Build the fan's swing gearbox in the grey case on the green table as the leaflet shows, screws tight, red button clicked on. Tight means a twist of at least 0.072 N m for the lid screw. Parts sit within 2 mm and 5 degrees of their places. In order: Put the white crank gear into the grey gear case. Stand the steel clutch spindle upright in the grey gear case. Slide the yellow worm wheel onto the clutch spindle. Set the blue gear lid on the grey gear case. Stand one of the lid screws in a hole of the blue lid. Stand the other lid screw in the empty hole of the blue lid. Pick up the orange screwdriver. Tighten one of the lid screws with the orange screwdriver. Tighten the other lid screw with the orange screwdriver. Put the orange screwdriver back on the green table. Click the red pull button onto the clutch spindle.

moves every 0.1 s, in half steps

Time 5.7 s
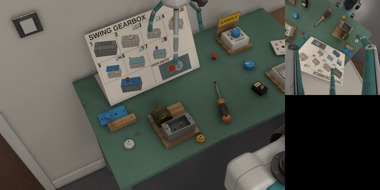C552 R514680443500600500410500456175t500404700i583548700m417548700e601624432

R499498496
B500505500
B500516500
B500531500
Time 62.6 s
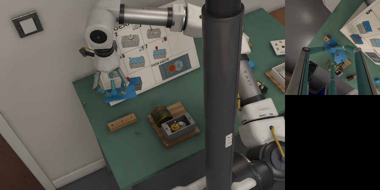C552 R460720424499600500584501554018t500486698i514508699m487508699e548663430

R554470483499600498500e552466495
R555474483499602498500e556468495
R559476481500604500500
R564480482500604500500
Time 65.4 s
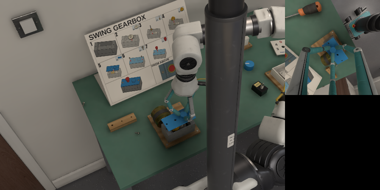C552 R519737409500600500437500422018t500486699i514509699m487508699e606654420

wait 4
Rt500509497i484492494m515493494
hold
hold
R500502500500504500500i483491493m516492494
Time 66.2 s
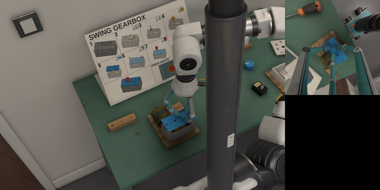C552 R519737409500600500437500422018t500486699i514509699m487509699e606654420

R501506502499506503500
R501512502499506503500
R502514499
R501522497500502500500
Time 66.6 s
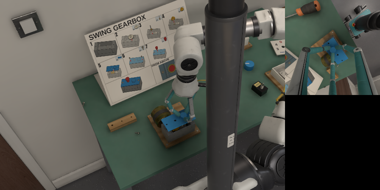C552 R519739410498600499435498424018t500485699i514508699m487508699e607656420

R499528496
R499530496
R499526496
R499516496
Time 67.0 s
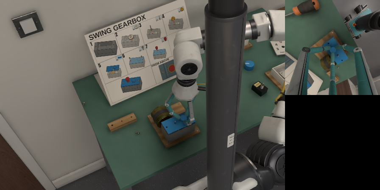C552 R519744410499600499435499424018t500485699i514508699m487508699e607657422

R499508496
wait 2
Rt500508498i486493495m513494495
Rt500503500i495498499m504498499
Rt500499500i501500500m499500500
Rt500499500i501501500m499501500
Rt500498500i501501500m499501500
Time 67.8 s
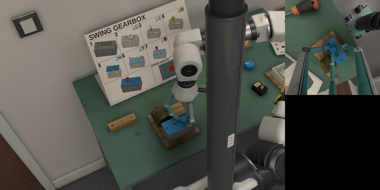C552 R519745410499600499435499424023t500483699i516510699m485509699e607658422

Rt500498500i502501500m498501500
Rt500495500i503502500m496502500
Rt500495500i504502500m497502500
Rt500495500
hold
Ri501501500
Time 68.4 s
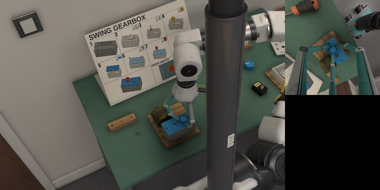C552 R519745410499600499435499424031t500478699i520512699m482511699e606658422

R499496498
R499494498
R499478498t500501500i499500500
R499462496t500500501i499499500m499500500
R499450496m498500500
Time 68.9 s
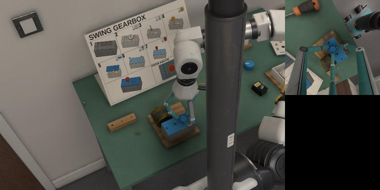C552 R519741410499600499435498424032t500478699i519511699m481511699e607657421

R499452496i500500501
R499464496t500499500
hold
hold
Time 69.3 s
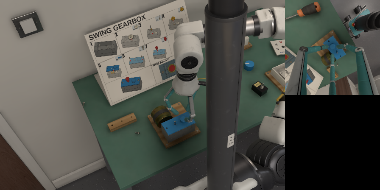C552 R519736410499600499435498424033t500477699i520512700m480511699e608655420

R499496498
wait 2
Rt500496501i504502501m497502502
Rt500479504i519511504m481511505
Rt500458505i541523505m459524505
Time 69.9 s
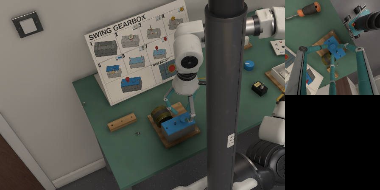C552 R519736410499600499435498424047t500469701i526515701m474515702e608655420

Rt500442500i552530500m448530500
Rt500455496i544525495m456525495
Rt500471495
hold
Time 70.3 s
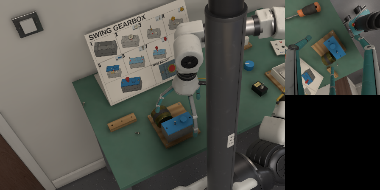C552 R519736410499600499435498424173t500409700i581547700m419547700e608655420

hold
hold
R497474497t500506500i495497500m505498500e505490491
R493448498t500511500i490495500m510495500
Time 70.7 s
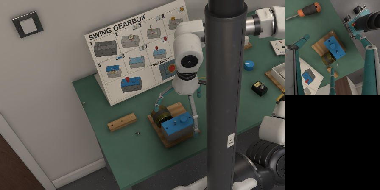C552 R519735410499600499435498424172t500408700i580546700m420546700e608655420

R482428503t500511500i490494500m510495500
R466424511502496499500t500511500i491495500m509495500
R434436524501488497500t500511500i491494500m509494500
R402450536501480497500t500511500i490494500m509494500
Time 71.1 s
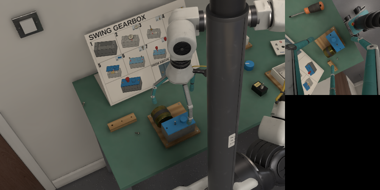C552 R513724413499600499438499422141t500423700i567538700m433539700e603650419

R374470545503474497500t500511500i490495500m509495500
R357484552504470499500t500511500i490495500m509495500e363482523
R348492555504470499500t500511500i490495500m509495500
R347496558504470500500t500511500i490494500m509495500
